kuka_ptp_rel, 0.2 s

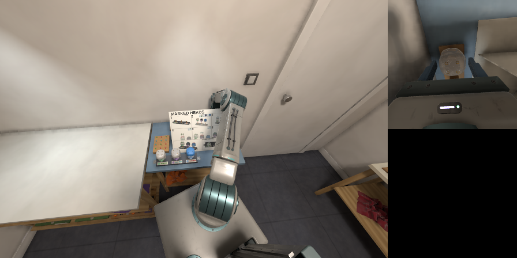R joints 45 70 22 61 -25 53 -91, 610 -370 49, 0 1 -100, -94 34 0, 78. Torso joints 588. Camera -6 115 816, 59 -29 -75, -44 -90 0

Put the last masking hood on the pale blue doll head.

PTP_REL {A1 -0.03, A2 0.17, A3 0.05, A4 -0.21, A5 -0.06, A6 0.10, A7 -0.25}
